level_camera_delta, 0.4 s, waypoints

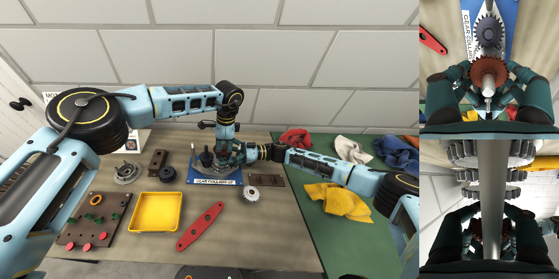R 53 440 364, -100 8 5, -5 0 -100, 13, tips 19 -12 130, 19 17 134, -19 65 132, -19 -65 131. L 50 409 363, 0 100 0, 4 0 100, 57, tips 19 35 130, 19 -38 131, -19 -39 131, -19 37 131. Base. Head -2 45. Camera 560, 0 71 71, 100 0 0

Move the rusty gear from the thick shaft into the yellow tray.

R501502498500500500514t500488500m500500499r500500500 L500497499500500500486t499474493i500540487m500543486r500459486 B500500500
